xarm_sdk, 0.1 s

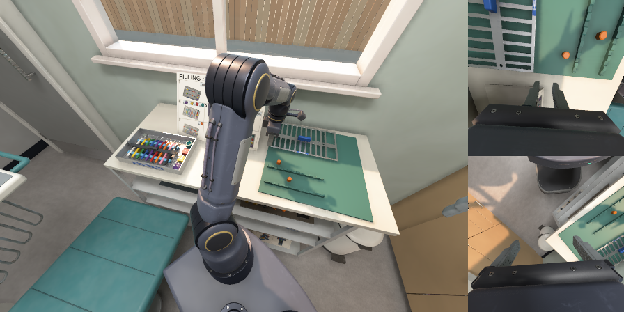R 413 -167 309, 0 0 -100, 0 100 0, 110. L 454 356 95, -1 1 -100, -81 -58 0, 26. Base. Head 52 52. Camera 19 59 622, 38 49 -78, 78 -62 0
right.set_servo_cartesian([412.9, -167.2, 309.3, -180.0, -0.1, 180.0])
right.set_gripper_position(850)
left.set_servo_cartesian([454.4, 355.6, 95.2, 179.8, 0.7, -54.5])
left.set_gripper_position(201)
base.move(0.0, 0.0, 0.0)
head.move(51.5, 51.6)

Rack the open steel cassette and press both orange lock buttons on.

right.set_servo_cartesian([413.0, -167.3, 309.2, -179.9, -0.1, 180.0])
left.set_servo_cartesian([513.9, 336.2, 94.3, 180.0, 0.4, -54.4])
base.move(0.1, -0.1, 0.0)
